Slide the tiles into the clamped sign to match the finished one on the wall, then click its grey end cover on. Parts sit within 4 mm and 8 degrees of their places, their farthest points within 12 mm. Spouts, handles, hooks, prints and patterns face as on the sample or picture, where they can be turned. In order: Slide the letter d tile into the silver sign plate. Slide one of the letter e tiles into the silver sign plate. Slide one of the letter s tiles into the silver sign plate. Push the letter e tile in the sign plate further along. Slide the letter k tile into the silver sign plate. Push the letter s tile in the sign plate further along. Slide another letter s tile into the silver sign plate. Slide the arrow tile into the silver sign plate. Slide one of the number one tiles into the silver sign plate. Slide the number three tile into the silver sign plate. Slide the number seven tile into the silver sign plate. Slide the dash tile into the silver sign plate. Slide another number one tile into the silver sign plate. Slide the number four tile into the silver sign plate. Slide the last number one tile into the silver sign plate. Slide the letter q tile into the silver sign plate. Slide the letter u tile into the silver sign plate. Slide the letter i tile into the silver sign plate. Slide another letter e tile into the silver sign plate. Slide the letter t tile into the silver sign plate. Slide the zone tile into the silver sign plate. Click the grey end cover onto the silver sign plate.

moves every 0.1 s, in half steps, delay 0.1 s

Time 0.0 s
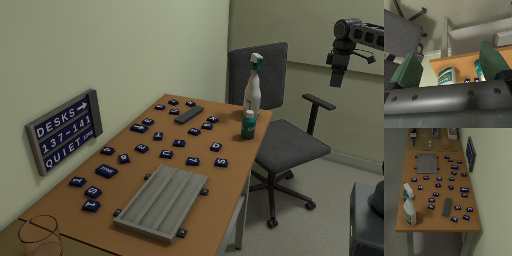C530 R637612533501600500459500409094e665571455

hold
R499500496500502500500
R495502491500504500500
R487510475500510500500
R476518453500520500500
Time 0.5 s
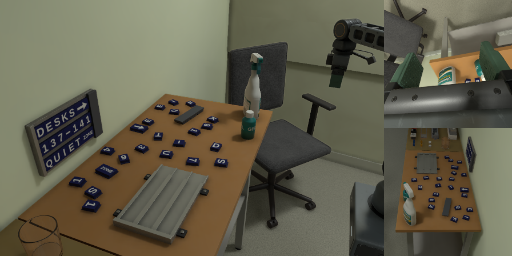C530 R636613532501600500457500410094e665571454

R463524430500532500500
R455530412500540500500
R450534403501542502500
R449534401499544503500
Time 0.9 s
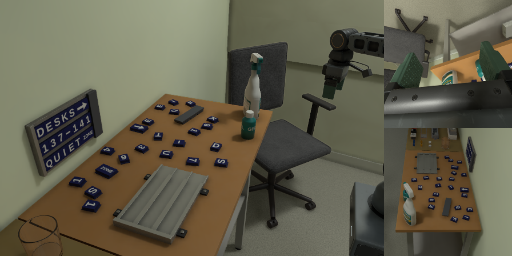C530 R628619516501600500436501423094e669571445

R454532410498542501500
R461526424498534501500
R473518446498524501500
R485510469498514501500
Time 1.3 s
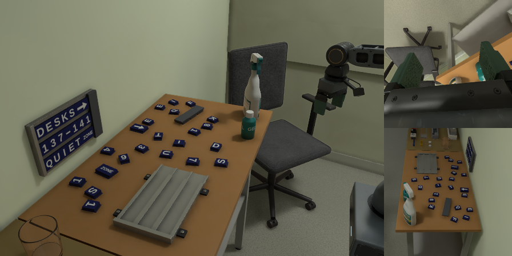C530 R619625498501600500417501444094e676572438

R492504488
hold
hold
hold
B503500501
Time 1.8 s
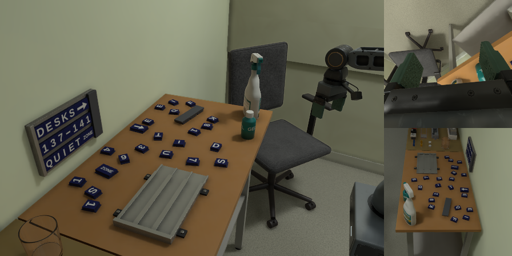C530 R617626495501600500415500448094e678572438

B510500502
B520500504
B531500507
B540500510
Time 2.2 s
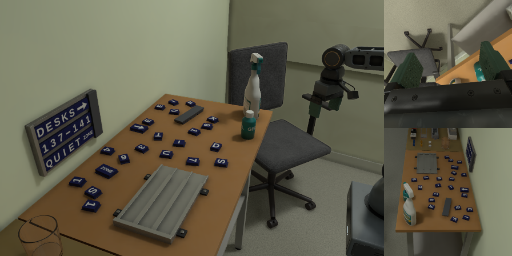C530 R613626497500600500415500447094e674572439

B548501511
B554501512
B560501512
B564501512
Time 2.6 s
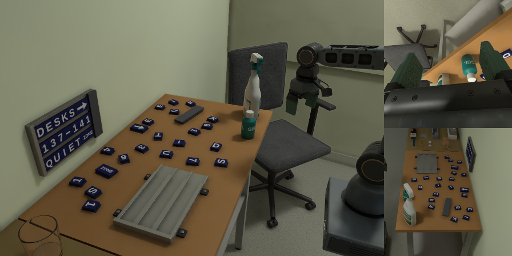C530 R593626503500600500417500444094e655572447

B567501514
B568501514
B567501514
B565501513
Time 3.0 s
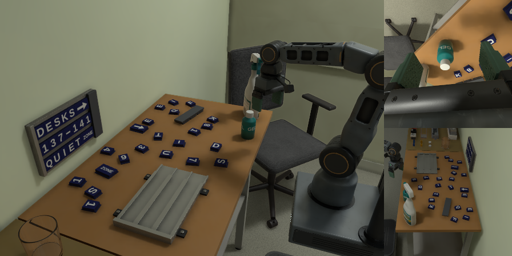C530 R564626510501600500419500441094e628572457

B561501512
B555500511
B549500510
B542500509
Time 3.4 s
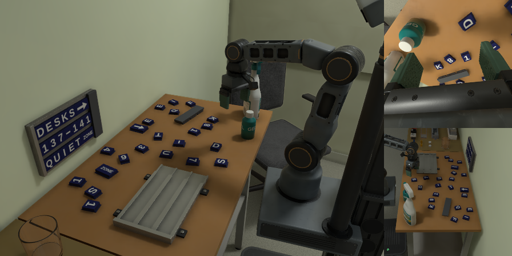C530 R536626517501600500422500438094e603572466

B532500508
B522500505
B512500503
hold
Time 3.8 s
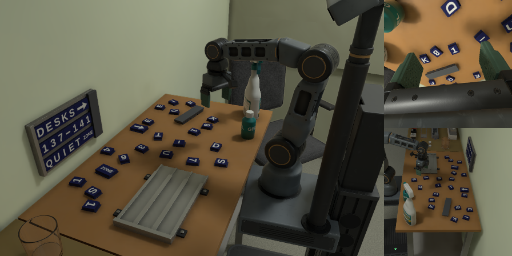C530 R521626519501600500423500436094e589572470

hold
hold
hold
R500504500500504500460
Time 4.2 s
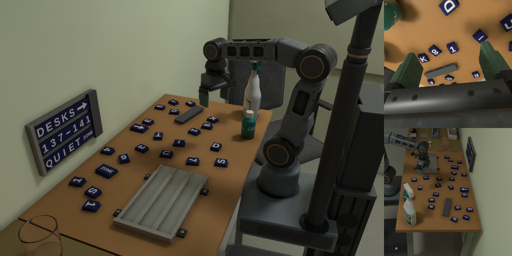C530 R520626519501600500423500436094e588572471

R501512497500512500460
R502534493500528500460
R502554489500546500500
R506574485500566500460
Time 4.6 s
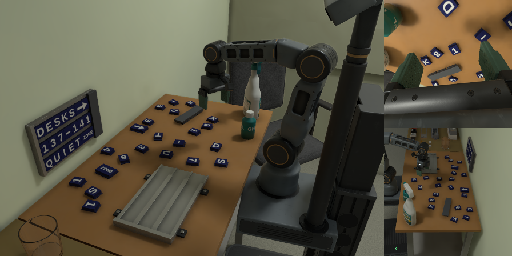C530 R521630519501600500417500445089e588572470

R507586483500578500500
R507592483500582500500
R505592484500580500500
R505582484501570502500
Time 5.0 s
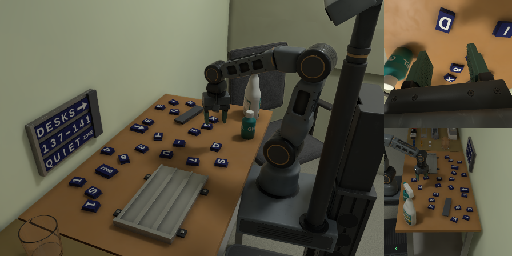C530 R522648515501600500400501496053e588572471

R504564486501556502500
R504540492500536500500
R501520497498518501500
R499506498498508501500
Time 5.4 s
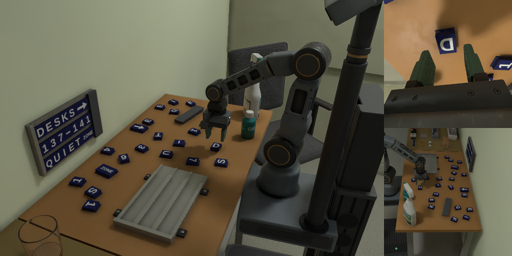C530 R523662512500600500407500538049e585571474

R500500500500502500500
hold
hold
R502504499
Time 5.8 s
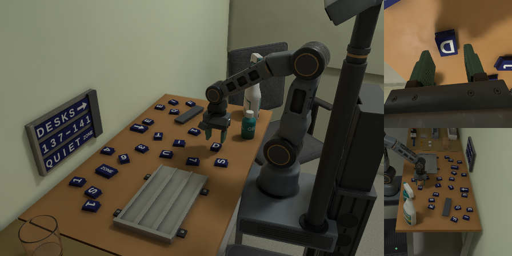C530 R523663512500600500409500541049e585571474

R503512501501498502500
R503520501
R503526501500498500500
R503530501
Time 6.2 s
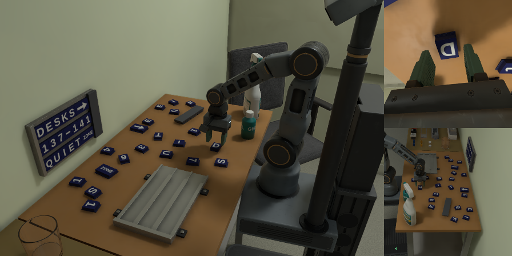C530 R523666512499600500408500540049e584571474

R501530502
R500522500
R500514500
R500506500
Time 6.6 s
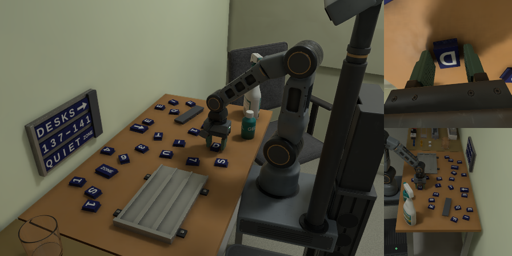C530 R524672512500600500408500539049e580571476

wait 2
R500500500
R500504500
R500506500
R500506500
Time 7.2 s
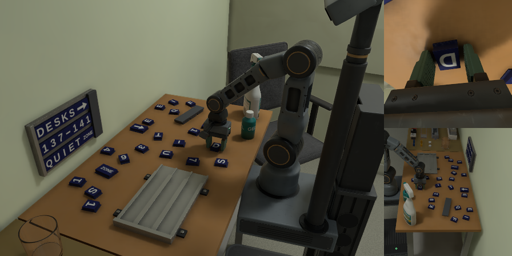C530 R524673513500600500408500539049e580571477

R500506500
R500506500
R500500500
hold
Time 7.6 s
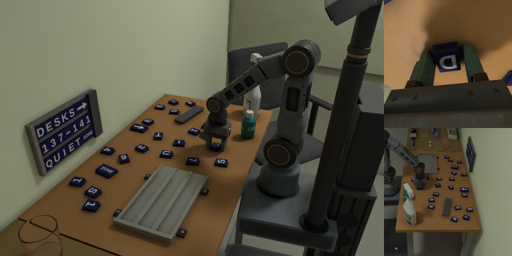C530 R524673513500600500408500539049e579571477

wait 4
R499498498500500500475
R497496499
R498496501
hold
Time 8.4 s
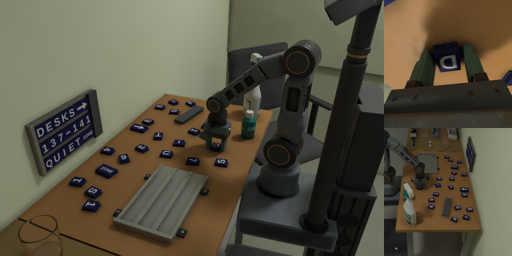C530 R523673512500600500408500539049e579571477

hold
hold
hold
hold
R500486500
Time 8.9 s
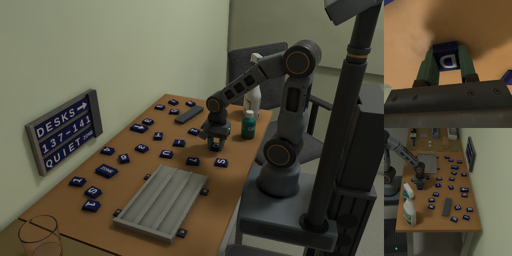C530 R523673512500600500408500539033e579571477

R499474498500498500500
R496466495500496500500
R490466491499490498500
R473470477499474498500
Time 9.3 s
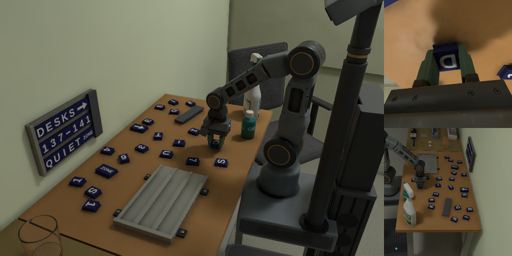C530 R523668512500600500407500538033e582571475

R455478462500458500500
R437488447500442500500
R428496438500430500500
R422502434498424501500
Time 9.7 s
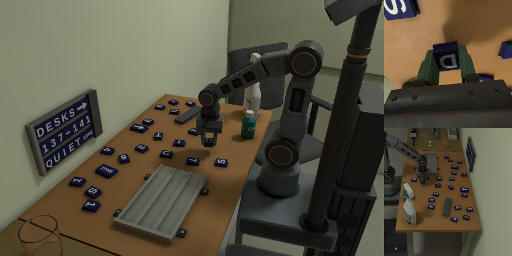C530 R514663505501600501400501509033e581571477

R422502434498424501500
R422502434498424501500
R422502434499424503500
R422502432499424503500
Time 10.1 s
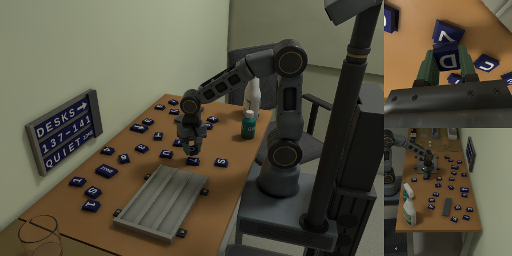C530 R497663491501600500411501454033e569571480

R425502435500428500500
R434506444500436500500
R448512454499448503500
R467516471499468503500
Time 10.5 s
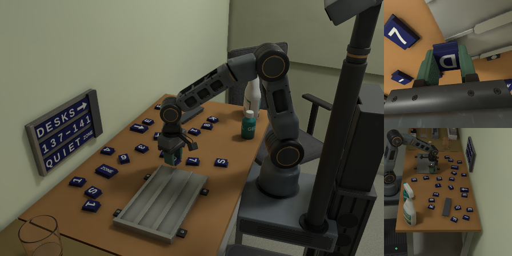C530 R481664477501600501447501415033e555574478

R483516487500484500500
R492512496
R498508501
hold
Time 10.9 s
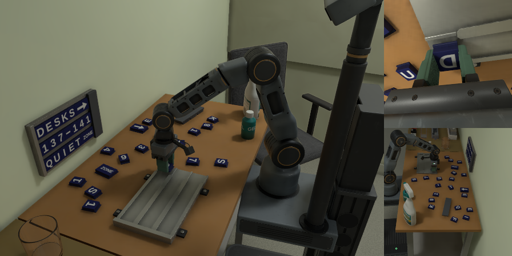C530 R476667473500600501462501408033e549576477

hold
hold
R501506502498498501500
R499510503
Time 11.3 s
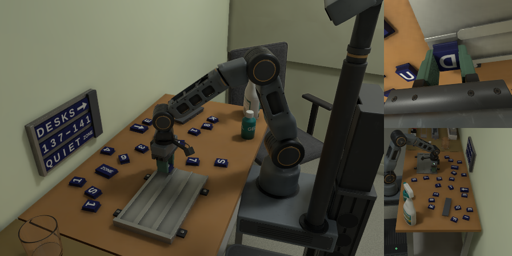C530 R476667473500600500462500408033e549576477

R499512503
R501510502
R501510502
R500508500
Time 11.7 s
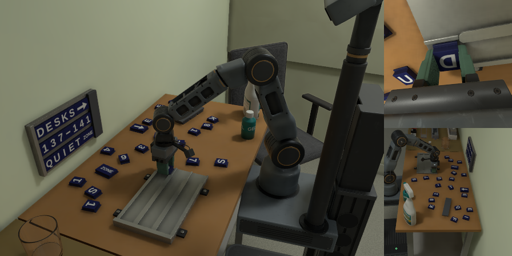C530 R476670474500600500463500407033e548576477

R498504494
R496502489
R492502475
R485502463
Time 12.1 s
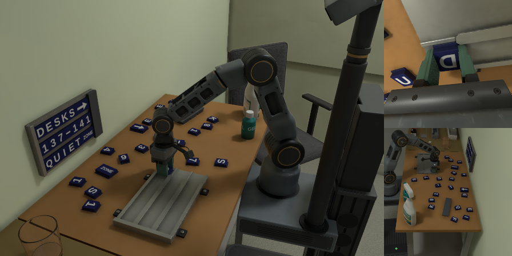C530 R476670472500600500463500407033e547577477

R482502455
R483502457500500500510
R490502470500500500505
R494502483
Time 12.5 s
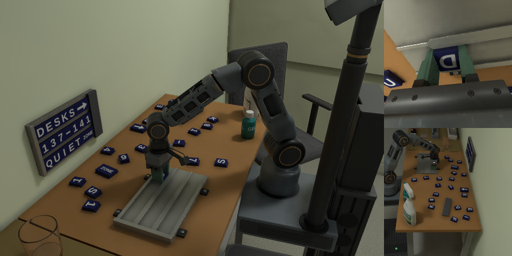C530 R472670464500600500463500407033e544578474

R497502492
R499502496
hold
hold
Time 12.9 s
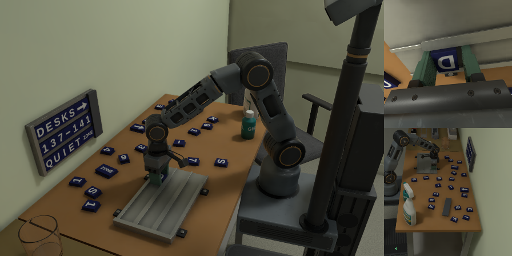C530 R472670462500600500463500407043e544579473

hold
hold
hold
R500488500
R501478502
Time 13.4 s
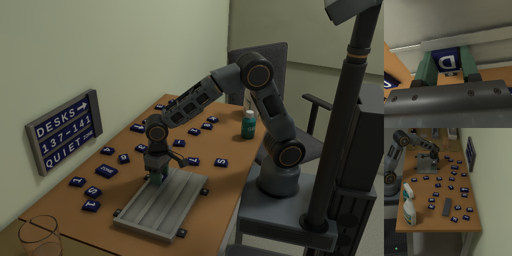C530 R472670462500600500463500407038e544578473

R498472507
R495470516500500500510
R490474544500502500500
R485480573500504500500
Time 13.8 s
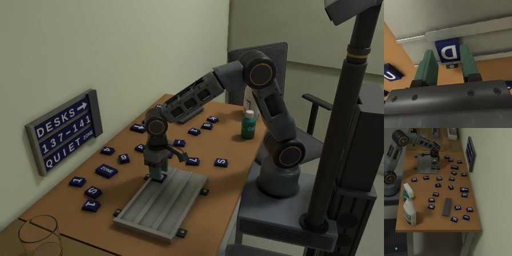C530 R471665464500600500463500407038e546577474

R479490600500504500500
R475498619500506500500
R473502625502506499500
R473500625503506501500
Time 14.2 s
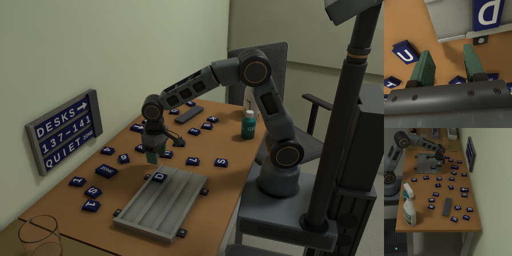C530 R467662484500600499459499409048e544578480

R474500627503506501500
R474500627500506500500
R472502628500506500500
R473502625503506501500
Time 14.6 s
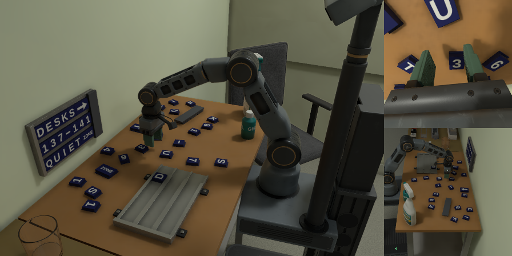C530 R462662511500600499455499411048e537583490

R473502625503506501500
R473500625502506499500
R473502625500506500500
R474504621501506502500
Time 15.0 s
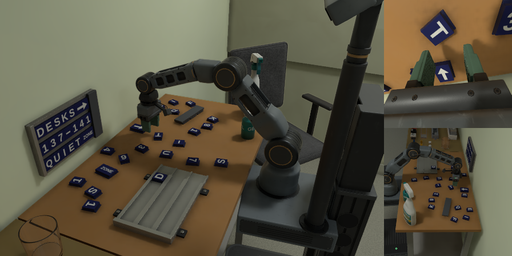C530 R456662539500600500451500413048e529592503

R478506607503506501500
R482510584502504499500
R489514553
R494516525501502502500
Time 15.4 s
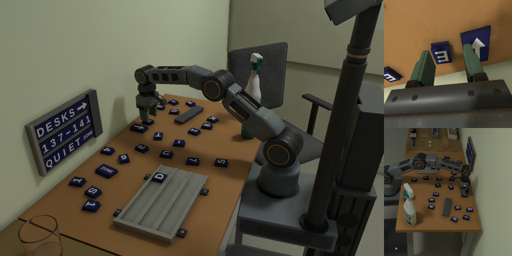C530 R451663562500600500448500415048e521609516

R498508507
R498504501
hold
R500502500
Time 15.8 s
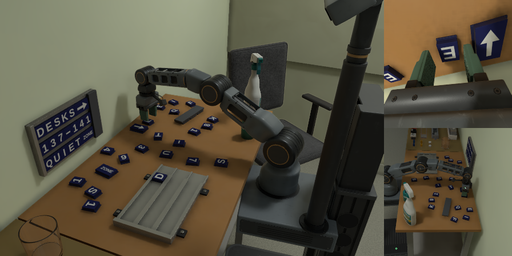C530 R451665565499600500447500415048e520612518

hold
R500500500
hold
R497506499
R496512501499500498500
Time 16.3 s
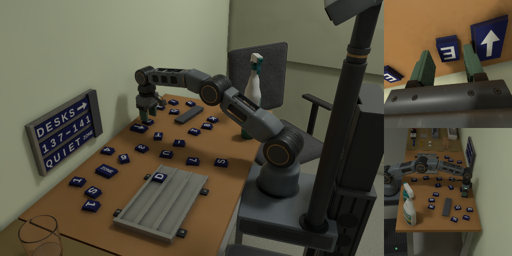C530 R450666565499600500447500415048e520612518

R494522502499498498500
R494530502500498500476
R498524501
R500512500
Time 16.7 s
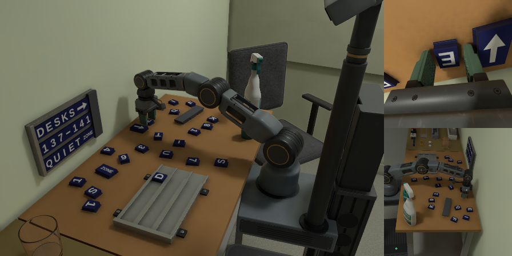C530 R449671566500600500448500415048e519615518

R500504500
hold
hold
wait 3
R500490500
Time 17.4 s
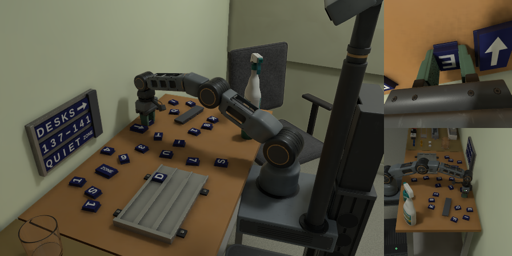C530 R449672566500600500448500415033e519615518

R500478500
R502468495
R505468484
R512472456499498498500
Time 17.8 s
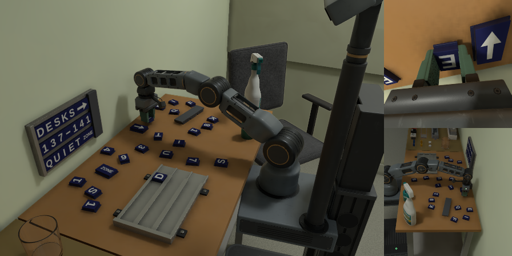C530 R450667565500600500448500415033e519614518

R521478427499496498500
R529486399500494500500
R535494380500494500500
R539498372500494500500
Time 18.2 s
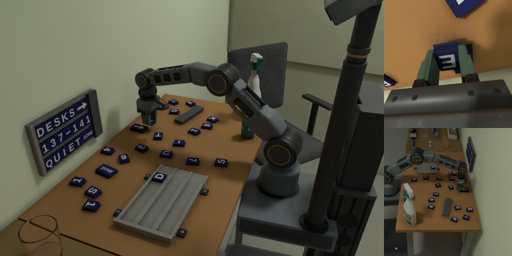C530 R455663547500600500451500413033e525599509

R538500371500494500500
R538500371497494499500
R538500371497492499500
R538500371499492498500
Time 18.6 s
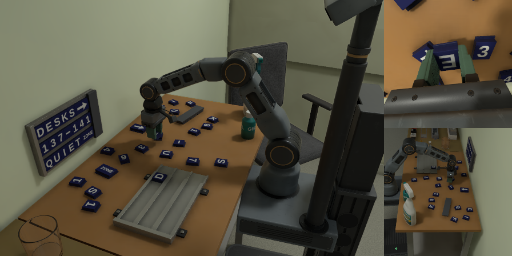C530 R463663519500600500455500411033e536584494

R539498368499494498500
R537500369497494499500
R537502375498494501500
R532506390498494501500
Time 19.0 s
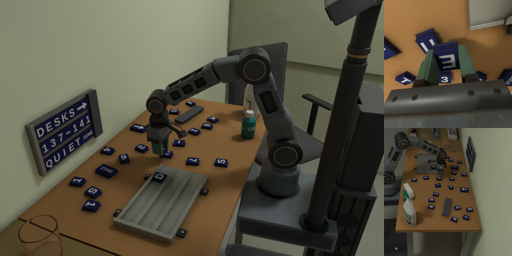C530 R472663491500600501460500408033e546577483

R524510411
R515516444499498498500
R507516472499498498500
R502514489
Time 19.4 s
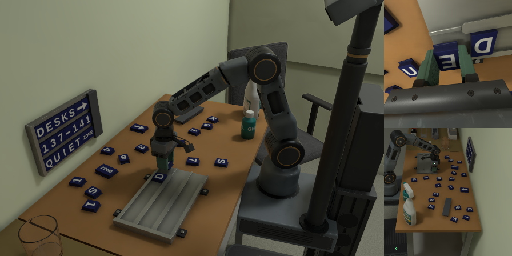C530 R476666475500600501463501407033e550576478

R499508498
hold
hold
R500500500
hold
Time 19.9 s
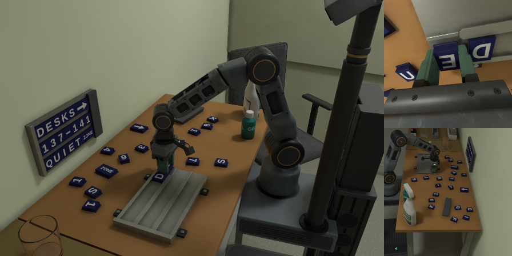C530 R477667474500600500463500407033e549576477

hold
R500504500
R500508500
R500510500
R500510500
